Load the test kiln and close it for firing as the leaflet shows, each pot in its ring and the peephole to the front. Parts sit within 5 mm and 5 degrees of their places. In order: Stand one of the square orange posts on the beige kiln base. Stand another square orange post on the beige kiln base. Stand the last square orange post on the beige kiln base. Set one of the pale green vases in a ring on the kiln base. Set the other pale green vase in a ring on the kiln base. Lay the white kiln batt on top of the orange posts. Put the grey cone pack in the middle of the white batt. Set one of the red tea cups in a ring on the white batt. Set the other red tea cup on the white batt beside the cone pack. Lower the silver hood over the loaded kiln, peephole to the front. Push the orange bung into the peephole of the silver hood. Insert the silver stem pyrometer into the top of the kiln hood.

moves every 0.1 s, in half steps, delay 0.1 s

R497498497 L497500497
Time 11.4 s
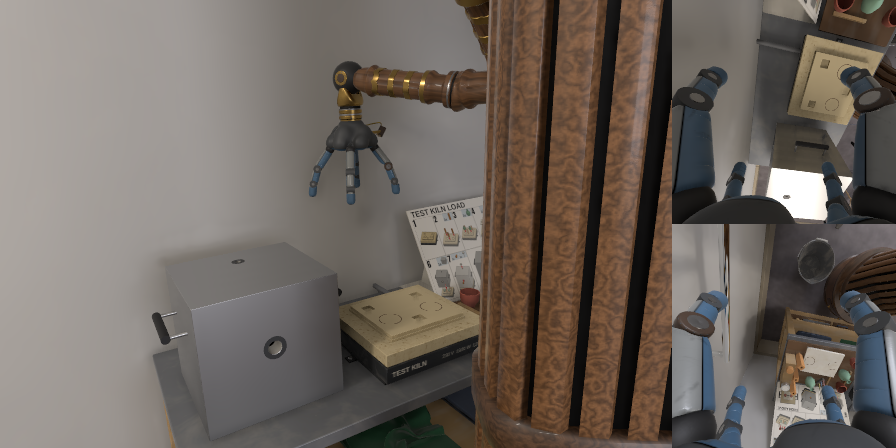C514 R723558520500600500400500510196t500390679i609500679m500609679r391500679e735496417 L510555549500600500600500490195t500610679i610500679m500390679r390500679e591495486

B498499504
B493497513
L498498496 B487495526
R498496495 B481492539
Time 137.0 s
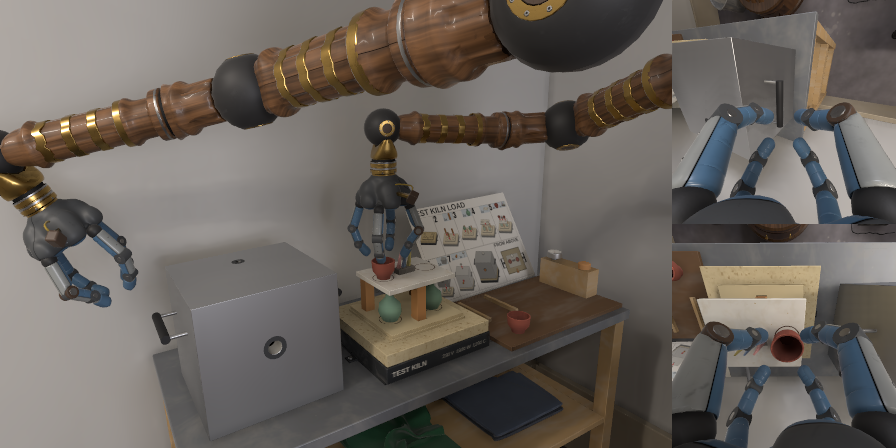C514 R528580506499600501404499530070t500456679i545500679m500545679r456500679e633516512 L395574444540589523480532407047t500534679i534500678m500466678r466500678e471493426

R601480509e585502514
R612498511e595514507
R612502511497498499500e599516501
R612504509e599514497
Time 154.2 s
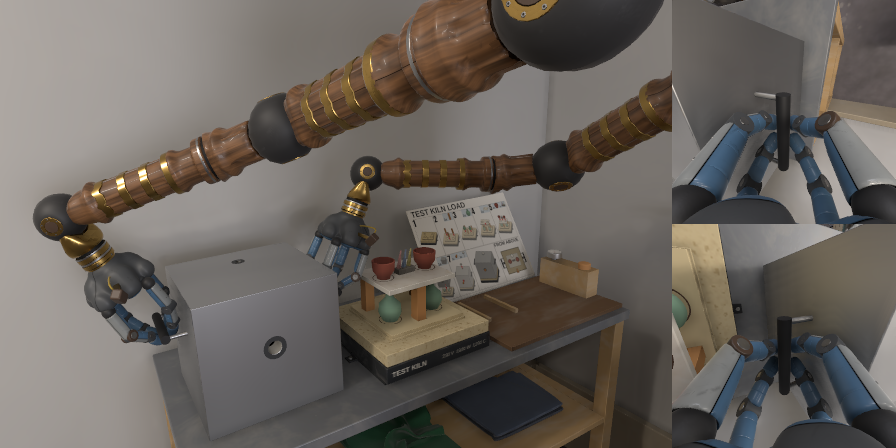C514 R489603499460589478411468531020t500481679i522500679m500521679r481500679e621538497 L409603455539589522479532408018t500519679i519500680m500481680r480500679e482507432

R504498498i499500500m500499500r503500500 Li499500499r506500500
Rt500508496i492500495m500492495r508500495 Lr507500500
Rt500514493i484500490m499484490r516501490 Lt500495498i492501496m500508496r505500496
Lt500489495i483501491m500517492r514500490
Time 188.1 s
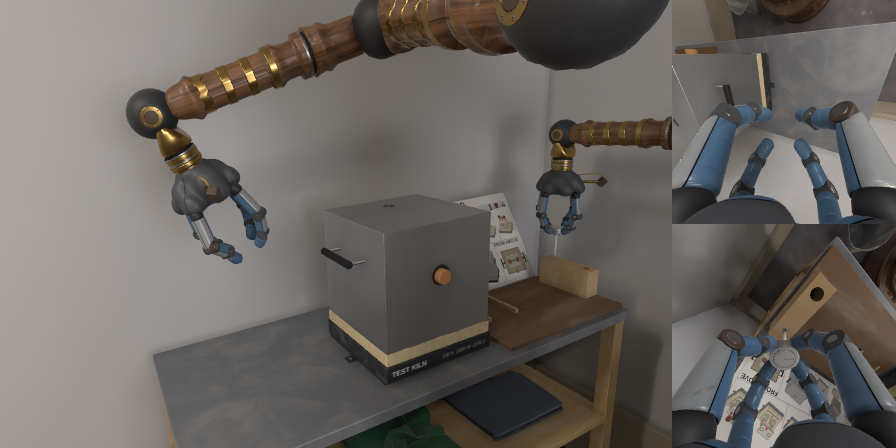C514 R665596588500600501408500461037t500472678i528499678m500529678r472500678e716520496 L453562461538589524476534409052t500536679i536500679m500464679r464500679e523468458

R496396495e506452517
R481402487e500454520
R457414478e490464522
R433432469
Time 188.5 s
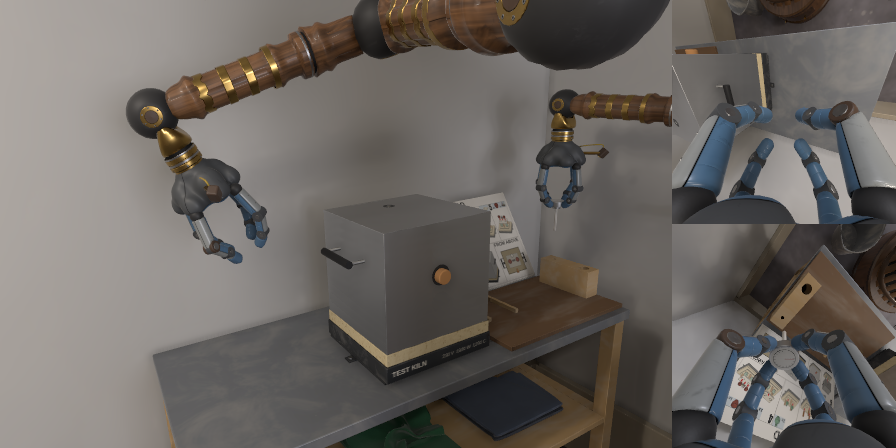C514 R662577587500600501408500461037t500472678i528499678m500529678r472500678e718513497 L453562461538589524476534409052t500536679i536500679m500464679r464500679e523468458

R417450463
R410460457
R410464455e463492525
R410462457e460484529
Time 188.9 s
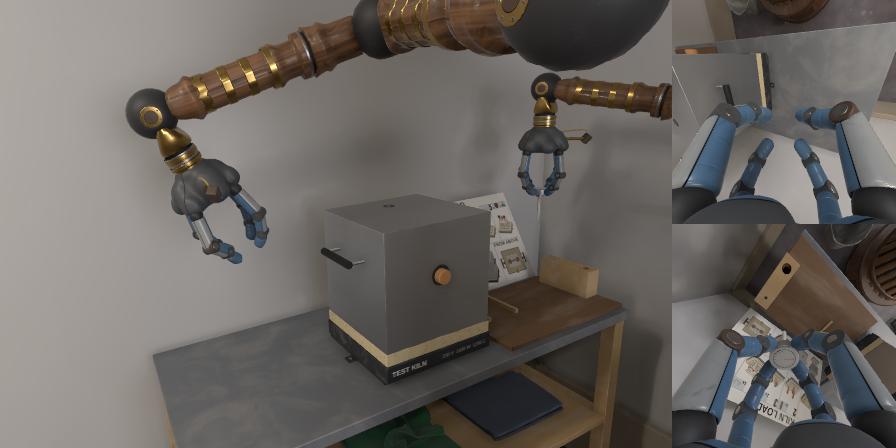C514 R641566578500600501408500461037t500472678i528499678m500529678r472500678e713510502 L452562461538589524476534409052t500536679i536500679m500464679r464500679e523468458

R410462457e457482531
R410462455e460460533
R410462457e458460532
R412462456e447472533
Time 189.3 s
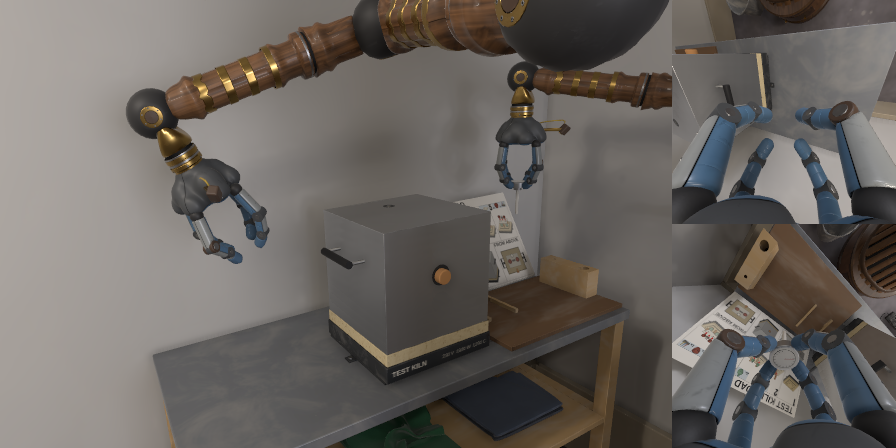C514 R624559570500600501408500461037t500472678i528499678m500529678r472500678e708505506 L453562461538589524476534409052t500536679i536500679m500464679r464500679e524468458

R410464457e445480529
R410462457498498501500e446456531
R410462457e442452531
R412462456e438466528
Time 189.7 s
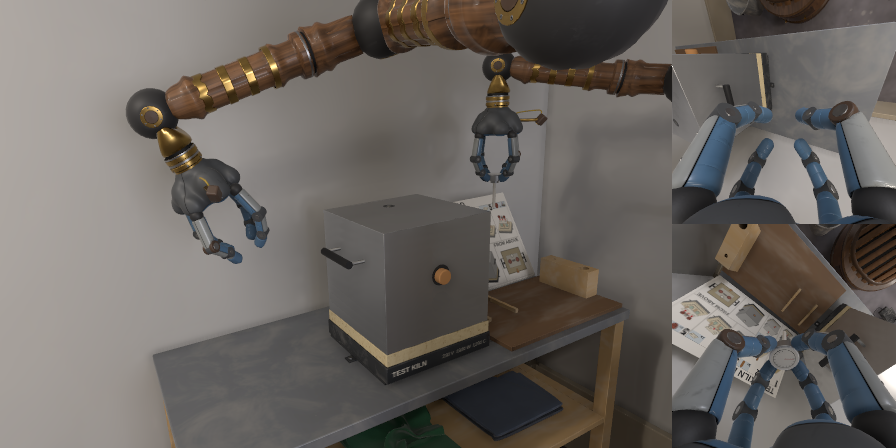C514 R602550560500600500408500460037t500472678i528499678m500529678r472500678e695495514 L453562461538589524476534409052t500536679i536500679m500464679r464500679e524467458

R411464454i479501489m499479489r521499489e428482526
R410462457e425484523
R410462457e424474521
R412464456e428450520
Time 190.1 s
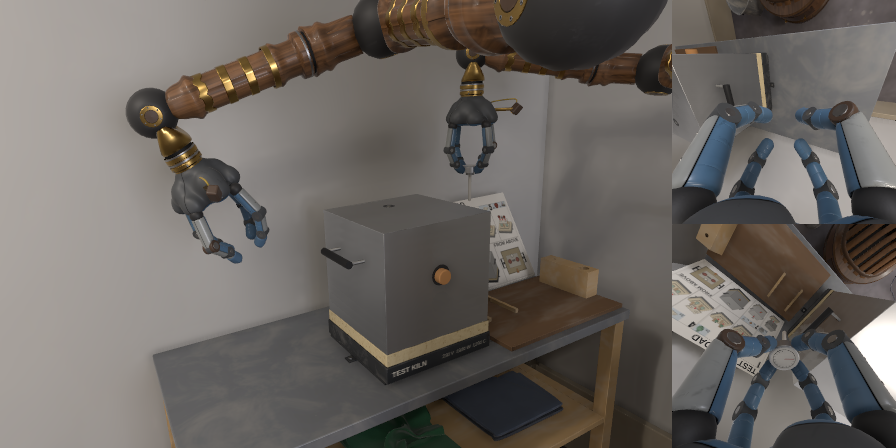C514 R585544552500600500408500460037t500472678i528500678m500529678r472500678e685491517 L453562461538589524476534409052t500536679i536500679m500464679r464500679e524467458

R412462456e426448516
R410460457e418464513 Le496504500
R410462455e415476510
R412464456e408484506
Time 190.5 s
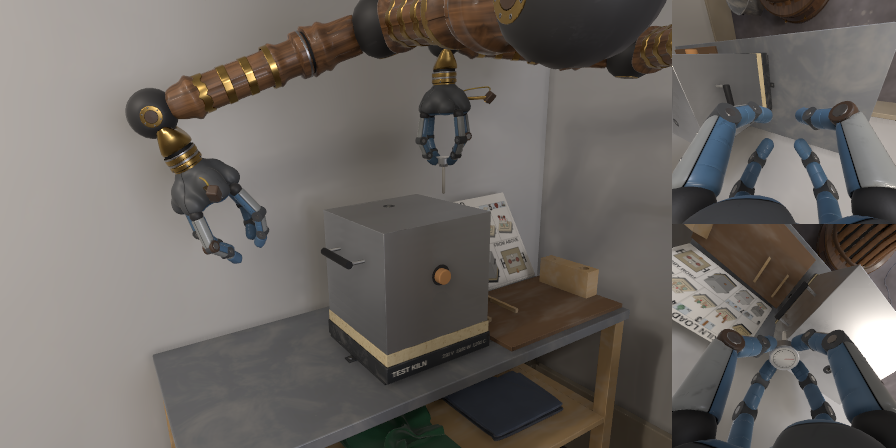C514 R563535542500600500408500460037t500472678i528500678m500529678r472500678e664480521 L452562461538589524476534409052t500536679i536500679m500464679r464500679e524468458

R413464458500500500500e410482501
R412464456e409478497
R411466454e409480493
R413476458e412488489
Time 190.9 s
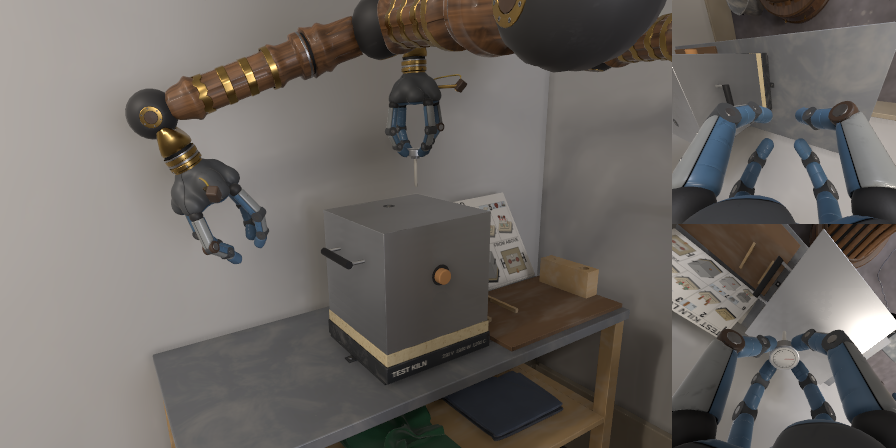C514 R546529534501600500408500461037t500472678i528500678m500529678r472500678e650476521 L452562461538589524476534409052t500536679i536500679m500464679r464500679e524468458

R418500460e417498487
R439522468
R471536485
R496530495
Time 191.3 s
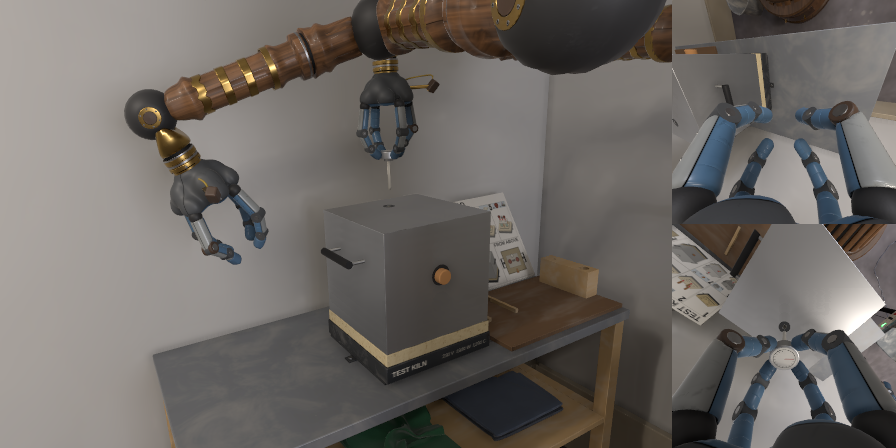C514 R530530527501600500408501460037t500472678i528500678m500529678r472500678e634475519 L452563460539589524476535409052t500536679i536500679m500464679r464500679e524468458

R504514498
hold
R503498497
hold
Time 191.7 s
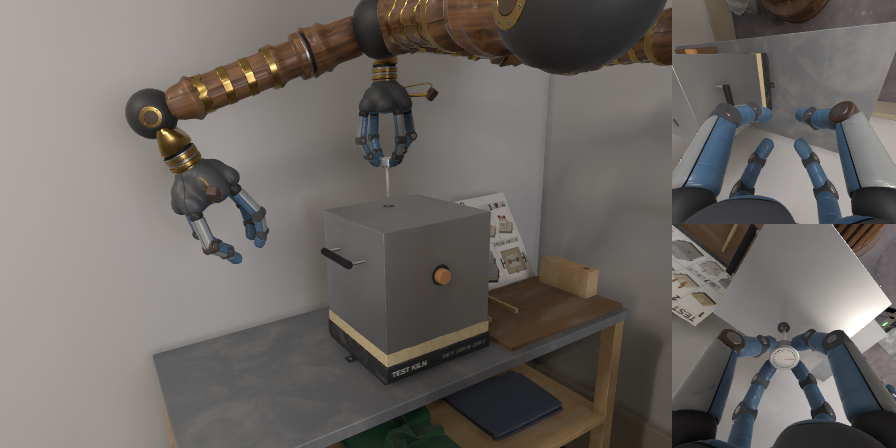C514 R530533527500600500408500460037t500472678i528500678m500529678r472499678e633477519 L452562461539589524476535409052t500536679i536500679m500464679r464500679e524468458

hold
hold
R504500498
R504500498
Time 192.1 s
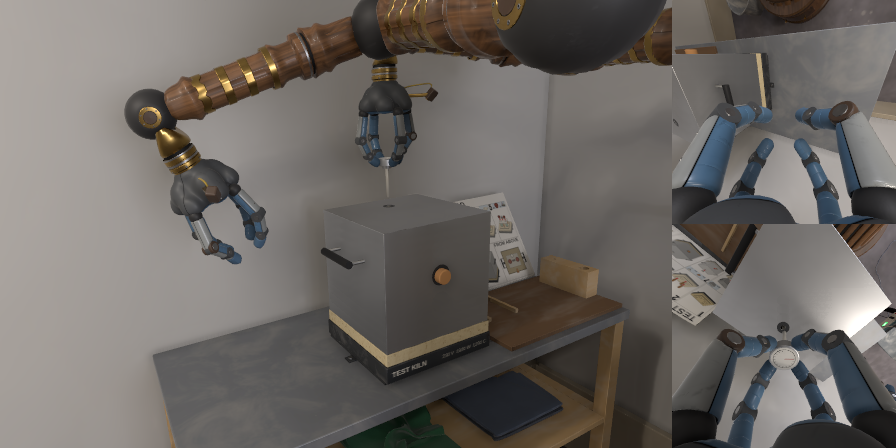C514 R530533527500600500408500460037t500472678i528500678m500529678r472500678e633477519 L452562460539589524476535409052t500536679i536500679m500464679r464500679e524468458

hold
hold
R502506499
R504514500
R504518500
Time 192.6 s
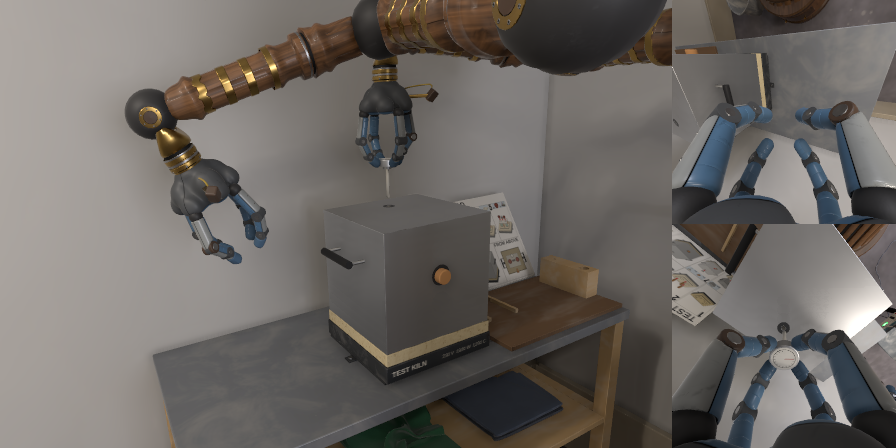C514 R530535527500600500408500460037t500472678i528500678m500529678r472500678e634479519 L452562460539589524476535409052t500536679i536500679m500464679r464500679e524468458

R504518498
R504518498
R504518498
R501520497
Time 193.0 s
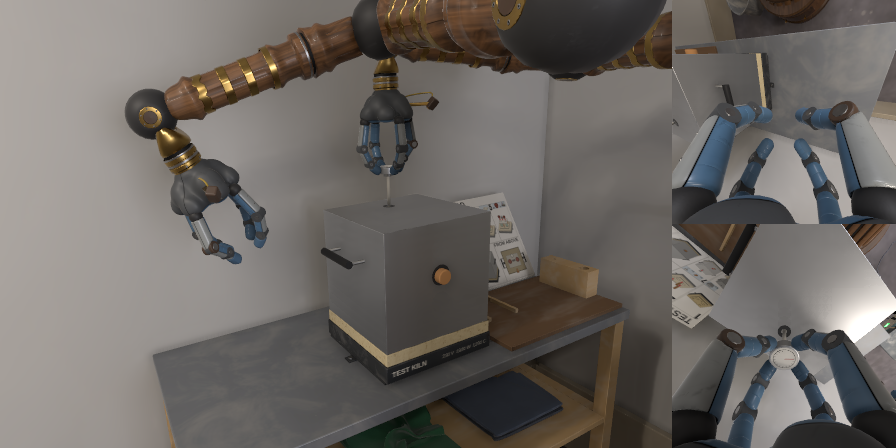C514 R531539527500600500408500460037t500472678i528500678m500529678r472499678e634481519 L452562461539589524476535409052t500536679i536500679m500464679r464500679e524468458

R501524497
R501532497e495516498
R504536498e497516499
R504536498e499520498
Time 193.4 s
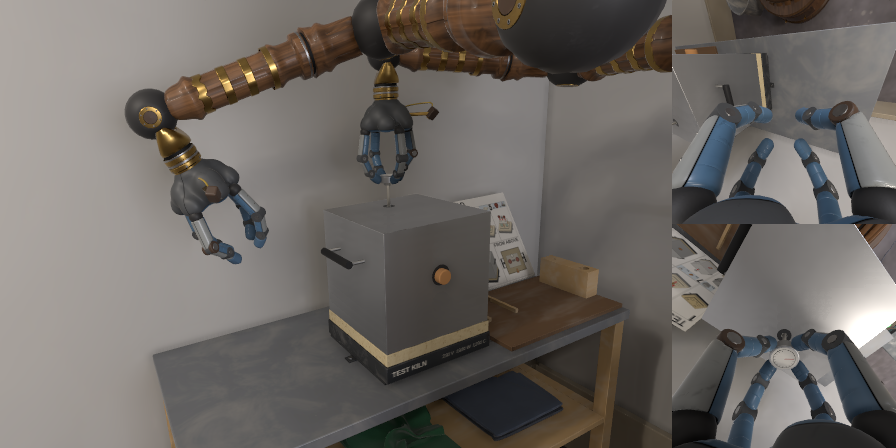C514 R530545527500600500408500460037t500472678i528500678m500529678r472499678e634484519 L452562460539589524476535409052t500536679i536500679m500464679r464500679e524468458

R501536497i479499489e497524497
R501534497e492520497
R503532497
R501522497
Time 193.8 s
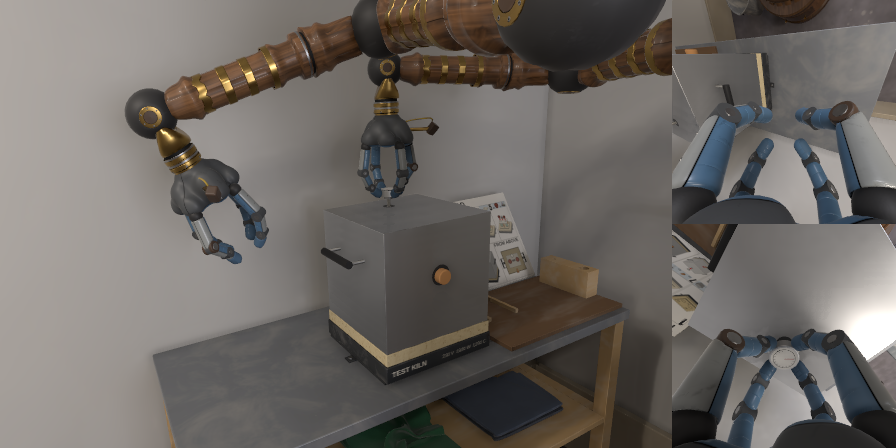C514 R531554527501600500408500460037t500472678i528499678m500528678r472499678e635489519 L452563460539589524476535409052t500536679i536500679m500464679r464500679e524468458

R501514497
hold
hold
hold
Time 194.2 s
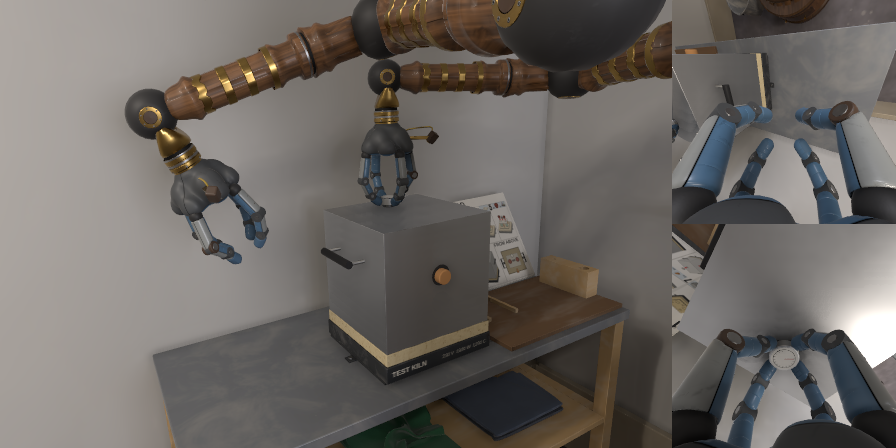C514 R530557527500600500408500460037t500472678i528499678m500528678r472499678e635490518 L452562460539589524476535409052t500536679i536500679m500464679r464500679e524468458

Rt500511495i484500492m500484493r516500492
Rt500504499i494500498m500494498r506500498
Rt500499500i501500500m500501500r499500500
Rt500499500i501500500m500501500r499500500
Rt500498499i501500499m500502499r498500499
Rt500498499i502500499m500502499
Rt500494500i506500500m500506500r494500500
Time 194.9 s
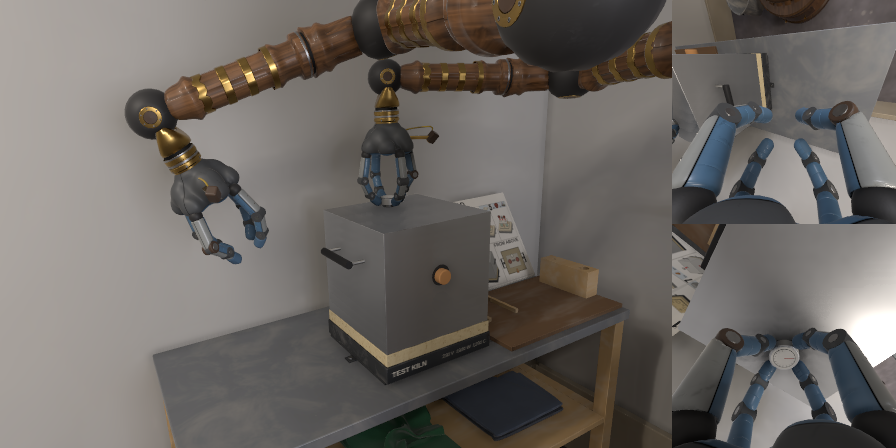C514 R530557527500600500408500460042t500469678i531499678m500531678r470500678e635490518 L452562460539589524476535409052t500536679i536500679m500464679r464500679e524468458

Rt500493501i508500501m500507501r492500501
Rt500494501i506501501
hold
hold
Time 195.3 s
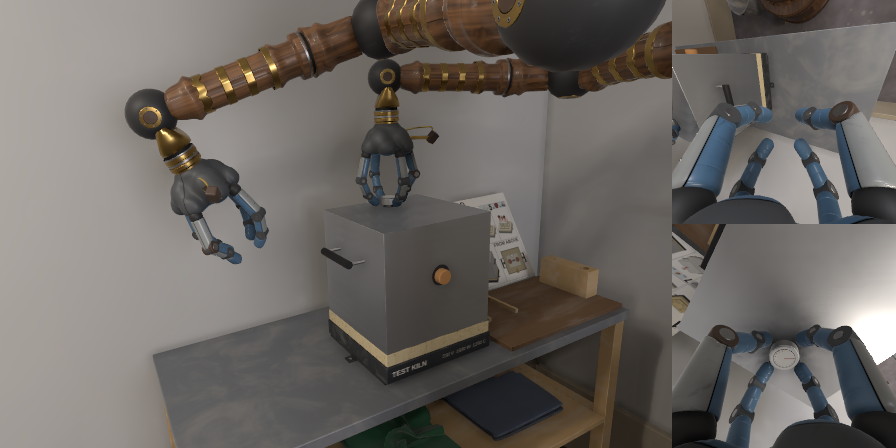C514 R530557527500600500408500460056t500462679i538500679m500537678r462500679e635490518 L452562460539589524476535409052t500536679i536500679m500464679r464500679e524468458

hold
R504478498m500501500
R505452498
R514428492e502462504
R528418485
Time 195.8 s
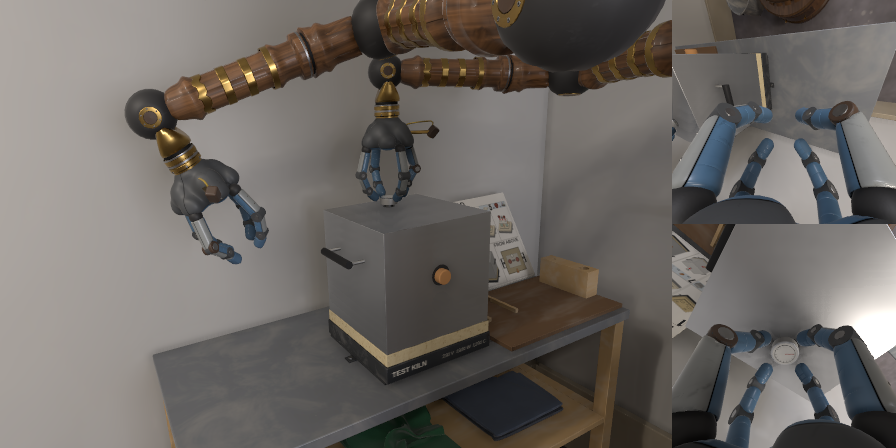C514 R531550527500600500408500460058t500462679i538500679m500539679r461500679e636485519 L452562461539589524476535409052t500536679i536500679m500464679r464500679e524468458

R558432474
R586460461
R598482456e585500508
R595490457
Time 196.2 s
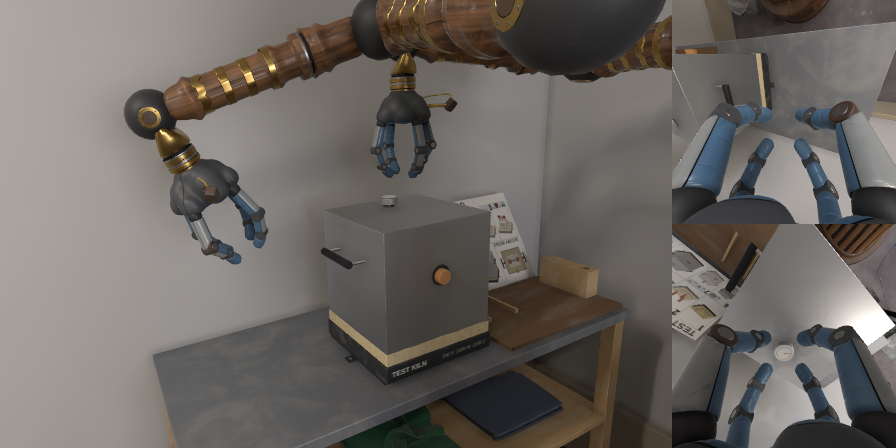C514 R542539522500600501408500460058t500462679i538500679m500539679r461500679e646482521 L452562460539589524476535409052t500536679i536500679m500464679r464500679e524468458

R577494465
R554496473
R528498485
hold
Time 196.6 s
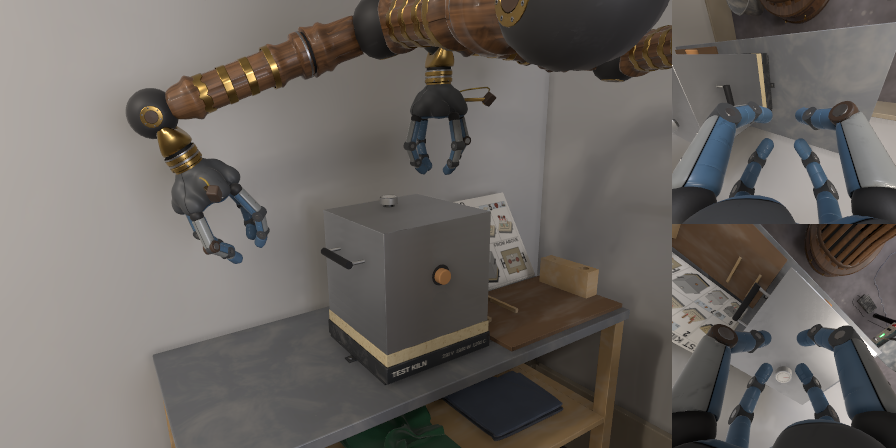C514 R560537514499600501408500460058t500462679i538500679m500539679r461500679e663483521 L453562461539589524476535409052t500536679i536500679m500464679r464500679e524468458

hold
hold
hold
hold
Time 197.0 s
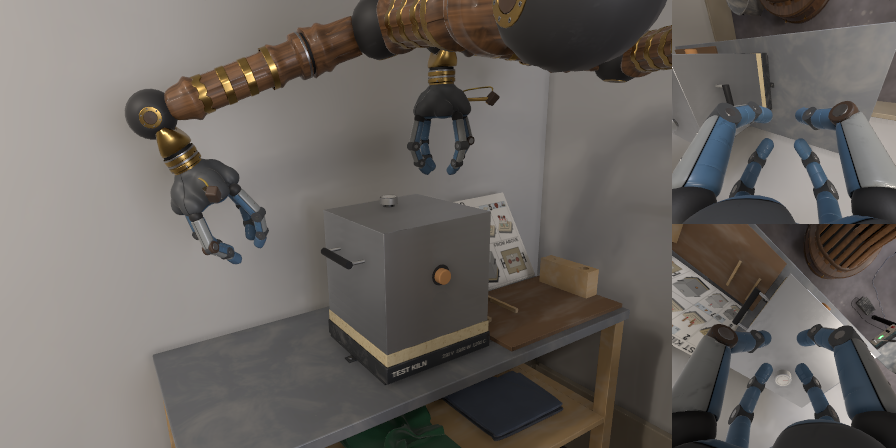C514 R560537514500600500408500460058t500462679i538500679m500539679r461500679e663483521 L452563461539589524476535409052t500536679i536500679m500464679r464500679e524468458

hold
hold
hold
hold
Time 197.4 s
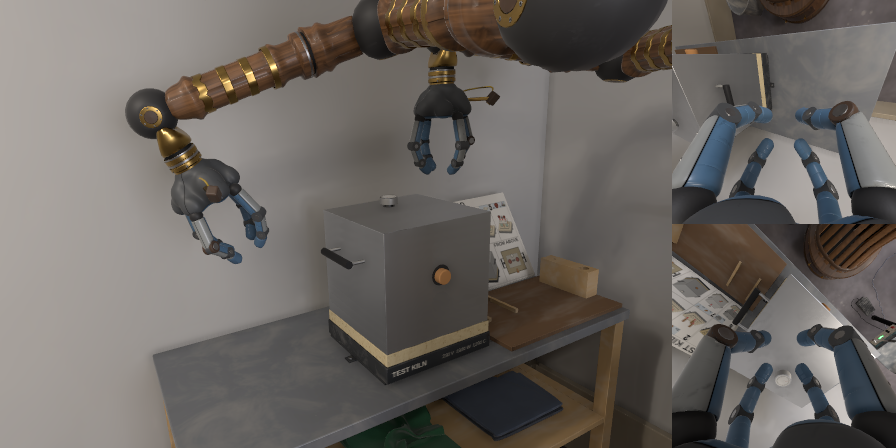C514 R560537514500600500408500460058t500462679i538500679m500539679r461500679e663483521 L452562461538589524476535409052t500536679i536500679m500464679r464500679e524468458

hold
hold
hold
hold
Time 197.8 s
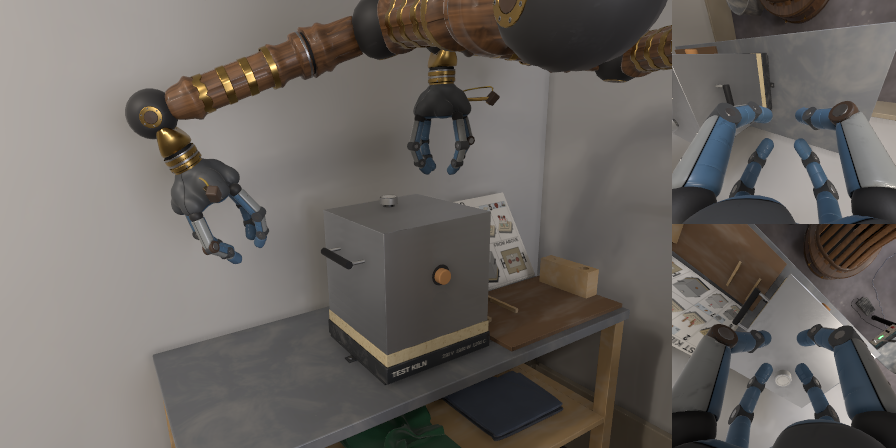C514 R560537514500600500408500460058t500462679i538500679m500539679r461500679e663483521 L452562461539589524476535409052t500536679i536500679m500464679r464500679e524468458

done
